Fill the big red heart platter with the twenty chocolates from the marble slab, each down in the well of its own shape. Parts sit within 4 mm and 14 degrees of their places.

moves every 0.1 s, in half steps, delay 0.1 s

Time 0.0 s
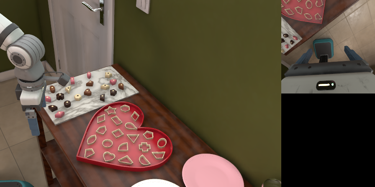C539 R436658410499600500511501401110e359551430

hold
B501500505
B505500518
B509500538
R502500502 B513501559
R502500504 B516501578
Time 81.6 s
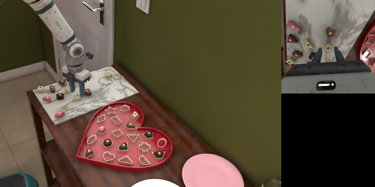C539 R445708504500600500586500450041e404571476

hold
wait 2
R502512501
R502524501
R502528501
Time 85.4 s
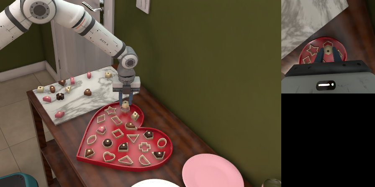C539 R498708492500600500599500510029e429592468

R500512500
R499524502
R499530502
R500524500
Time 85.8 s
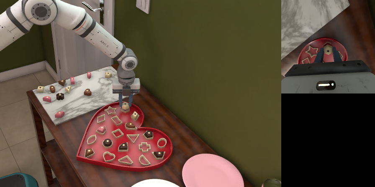C539 R498711492501600500600500510029e430593468

R500512500
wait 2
R498500499
hold
R500500500500500500507
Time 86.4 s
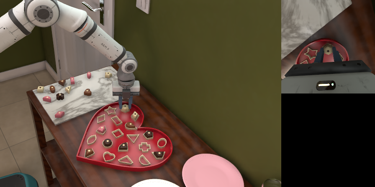C539 R498714492501600500600499510029e431595468

hold
hold
hold
hold
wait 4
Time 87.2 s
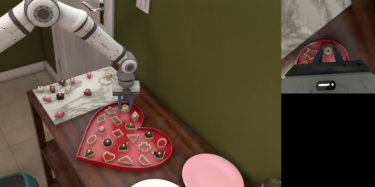C539 R498714492501600500600499510036e431595469

hold
R498482499
R496464498
R485454504
R468458512
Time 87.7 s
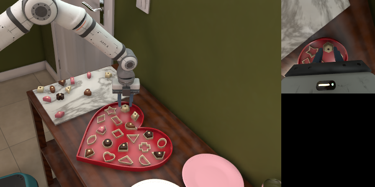C539 R498710492501600500600499510036e430593468

R437468526499504502500
R409478535499506502500
R385490544502508501500
R374496548502506501500
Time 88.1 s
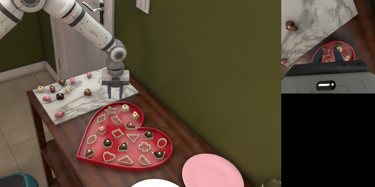C539 R484704497500600500600500507036e422584470

R370498548500508500500
R369498550499508502500
R367500549501508503500
R370502548501508503500
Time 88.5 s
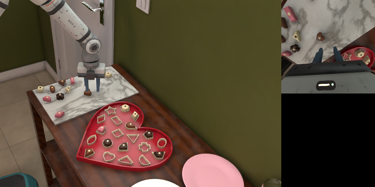C539 R458704507500600500600500502036e409574475

R380510546502506501500
R396520540500506500500
R423524528
R451520519501504503500
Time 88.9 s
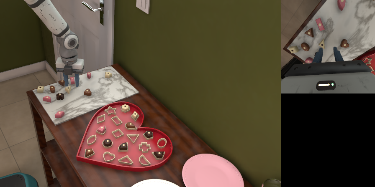C539 R435706515501600500600499497036e398569480

R476512509501502503500
hold
hold
hold
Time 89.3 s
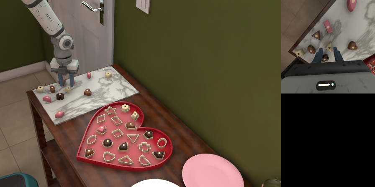C539 R431708517500600500600500496036e396570483

R500512500500498500500
R502526501
R500530500
R500524500
R500514500
